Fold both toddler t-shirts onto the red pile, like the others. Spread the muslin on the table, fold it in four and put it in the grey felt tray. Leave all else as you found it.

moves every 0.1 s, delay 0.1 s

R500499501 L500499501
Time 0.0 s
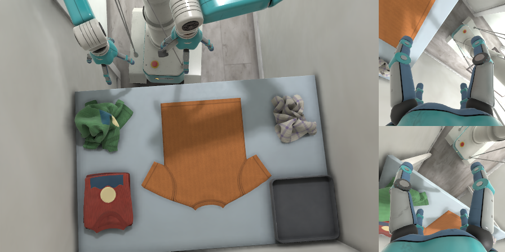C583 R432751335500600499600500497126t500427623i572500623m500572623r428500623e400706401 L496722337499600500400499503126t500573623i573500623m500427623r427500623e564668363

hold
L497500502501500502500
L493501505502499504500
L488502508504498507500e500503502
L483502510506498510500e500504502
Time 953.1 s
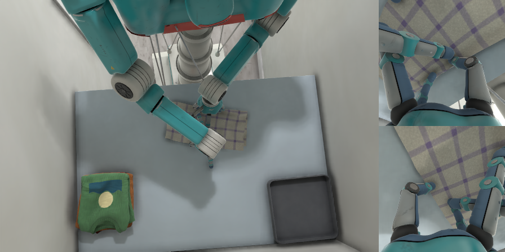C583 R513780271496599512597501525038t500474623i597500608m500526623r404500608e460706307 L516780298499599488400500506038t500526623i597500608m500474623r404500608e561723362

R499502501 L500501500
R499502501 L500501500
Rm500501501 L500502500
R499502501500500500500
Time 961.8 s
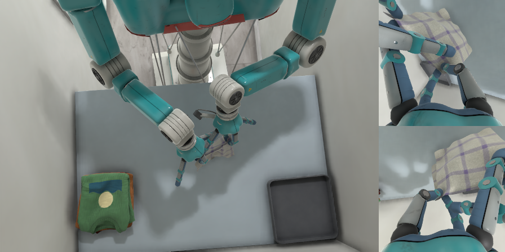C583 R506737252530587461572453449001t500494623i597500608m500508623r401500606e441718319 L529738266511584446452552571001t500506623i597500608m500492623r402500607e582712332

R499495494497510495500 L504495485498510494500e510490487
R500496496498507496500 L503496488498507495500
R500497498498505497500 L502497492498505497500
R500498499499503498500
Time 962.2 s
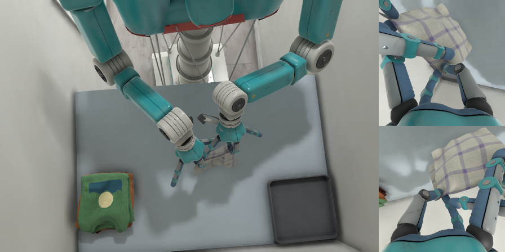C583 R506736250530584455563447443001t500494623i597500608m500508623r401500606e442719322 L531736260511581443464557574001t500506623i597500608m500492623r402500607e585709328

hold
R500499501
hold
hold
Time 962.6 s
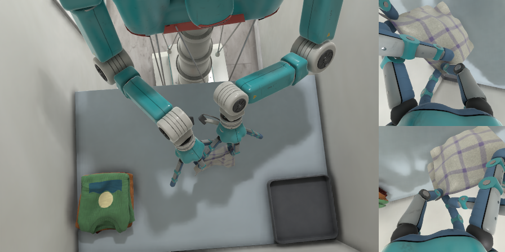C583 R506736249530584455562446442001t500494623i597500608m500508623r401500606e443719322 L531736260511581442465557574001t500506623i597500608m500492623r402500607e585709328

hold
hold
L500499501
hold
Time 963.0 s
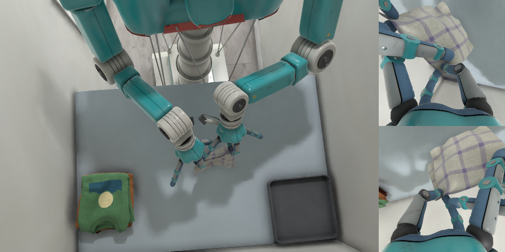C583 R506736250530584455562446442001t500494623i597500608m500508623r401500606e443719322 L531736260511581442464557574001t500506623i597500608m500492623r402500607e585709328

R499498502
hold
R500499501
hold
hold
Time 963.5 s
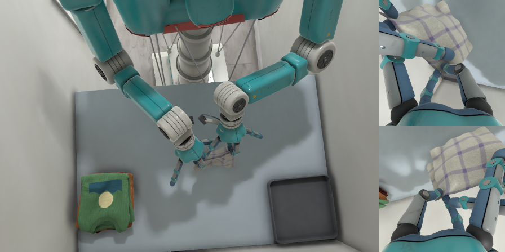C583 R506736250530584455562446442001t500494623i597500608m500508623r401500606e442719322 L531736260511581442464557574001t500506623i597500607m500492623r402500607e585709328

hold
hold
hold
hold
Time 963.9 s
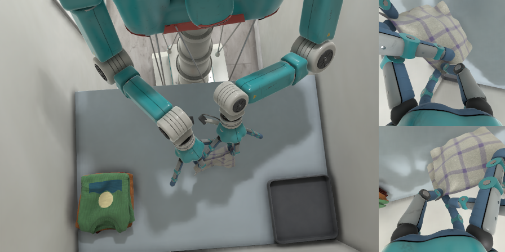C583 R506736250530584455562446442001t500494623i597500608m500508623r401500606e442719322 L531736260511581442464557574001t500506623i597500607m500492623r402500607e585709328

hold
hold
R501499496 L502499497
R503500492499500500500 L504499492
R505502487 L505501487499500499500
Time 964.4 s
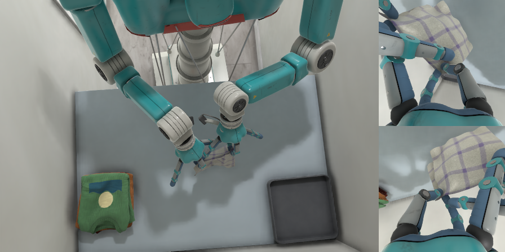C583 R506736249530584455562446442001t500494623i597500608m500508623r401500606e443718321 L531736259511581442464557574001t500506623i597500607m500492623r402500607e586709327

R506504484498500499500 L506504485498501499500
R505508486 L505507486498501499500
R504512491498500499500 L504511490498500499500
R502516495 L502516496
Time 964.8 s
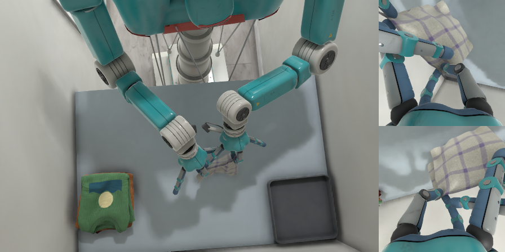C583 R509739242531583453561445443001t500494623i597500608m500508623r401500606e444717318 L534739253511580440466559573001t500506623i598500607m500492623r402500607e586708326

R500520499 L501520500
R498516505 L499516504
R496511510501500501500 L496511510501500501500
R493507517502500501500 L493507518502500501500e500504507
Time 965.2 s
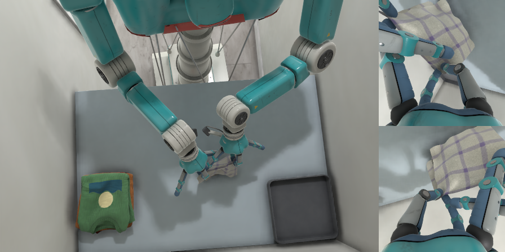C583 R509747242531582452561444444001t500494623i597500608m500508623r401500606e443718321 L534747253512579440466560572001t500506623i598500607m500492623r402500607e585710329

R491505523502500501500 L491505523502500501500
R491506524502500500500 L491505523
R491507522502500500500 L491507522502500500500
R492509520502500501500 L492509520502500500500
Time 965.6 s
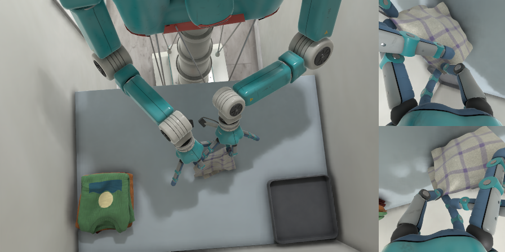C583 R505750251531584455562446442001t500494623i597500608m500508623r401500606e440721329 L530750262511581442465558574001t500506623i598500607m500492623r402500607e584713333

R492510518 L493510518501500501500
R493511518 L493511518501500501500
R494511518501500500500 L493511518
R493512518502500501500 L493511518501500500500
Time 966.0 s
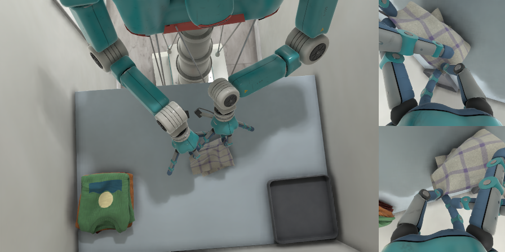C583 R502755258530585456562448442001t500494623i597500608m500508623r401500606e437723334 L528755269510582444464556575001t500506623i598500607m500492623r402500607e583715337

R493512517 L493512517502500501500
R493512517501500500500 L493512517e499504507
R493511517501500500500 L493512518501500500500
R493512518502500501500 L494512517501500500500
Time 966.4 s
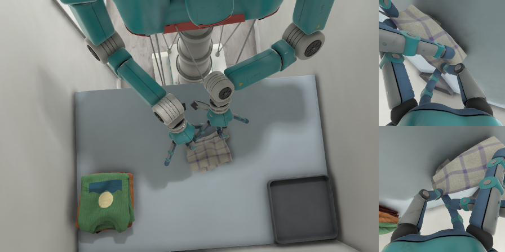C583 R499761267529586458562450440001t500494623i597500607m500508623r401500606e433725342 L524761277509583445464554576001t500506623i598500607m500492623r402500607e582718342

R494512518 L494512517502500501500i502500498
R494512517 L494512517
R493511517501500500500 L493512518
R492511517502500501500 L492511518501500500500i501500499
